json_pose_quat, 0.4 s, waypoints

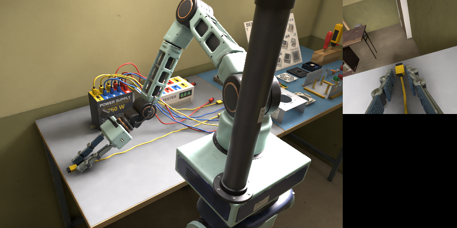R 392 337 21, 2 87 -49, 100 -2 0, 30. Base. Camera -370 523 717, 67 -49 -55, -56 -82 4
{"arm": {"position": [0.392, 0.337, 0.021], "rotation": [0.351, -0.617, -0.606, -0.360], "gripper": 0.030}, "base": [0.000, 0.000, 0.000]}

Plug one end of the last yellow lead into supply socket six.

{"arm": {"position": [0.393, 0.338, 0.019], "rotation": [0.347, -0.621, -0.604, -0.360], "gripper": 0.000}}
